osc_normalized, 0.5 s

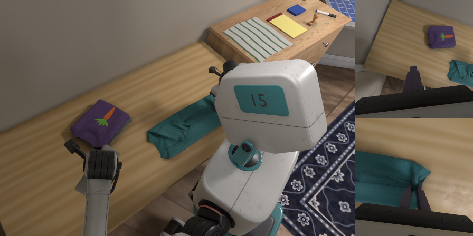R 297 -375 16, 0 0 -100, -27 -96 0, 17. L 400 291 251, 33 -9 -94, 15 -98 15, 0. Base. Camera 85 451 1027, 26 -52 -81, -81 -57 10

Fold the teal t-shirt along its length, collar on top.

[-0.004, 0.003, 0.001, 0.006, 0.000, 0.001, 0.93, 0.000, 0.000, 0.000, 0.000, 0.000, 0.000, 1.00, 0.000, 0.000, 0.000]
